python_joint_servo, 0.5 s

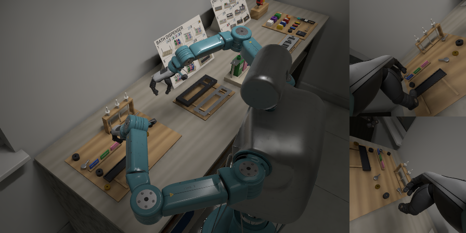R joints 111 45 -101 102 -105 57 -139, 568 -167 222, 0 0 -100, 92 39 0, 33, tips 14 23 124, 24 71 126, 7 71 125. L joints 92 45 -79 105 60 -73 50, 569 174 206, 0 0 -100, -98 20 0, 36, tips 15 -12 111, 15 -82 112, 7 -44 74. Torso joints 285. Base. Camera 69 767 1139, 29 -63 -72, -91 -42 1
right.servo_j([1.937, 0.794, -1.757, 1.788, -1.824, 0.989, -2.432])
right.gripper.move(0.033)
right.move_thumb(0.014, 0.023, 0.124)
right.move_index(0.024, 0.071, 0.126)
right.move_middle(0.007, 0.071, 0.125)
left.servo_j([1.610, 0.779, -1.378, 1.828, 1.044, -1.278, 0.875])
left.gripper.move(0.036)
left.move_thumb(0.015, -0.012, 0.111)
left.move_index(0.015, -0.082, 0.112)
left.move_middle(0.007, -0.044, 0.074)
torso.move(0.285)
base.move(0.000, 0.000, 0.000)

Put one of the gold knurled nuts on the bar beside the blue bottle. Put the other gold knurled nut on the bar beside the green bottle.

right.move_thumb(0.015, 0.022, 0.124)
right.move_index(0.024, 0.072, 0.126)
left.gripper.move(0.096)
left.move_thumb(0.017, 0.011, 0.123)
left.move_index(0.023, -0.105, 0.124)
left.move_middle(0.007, -0.099, 0.126)
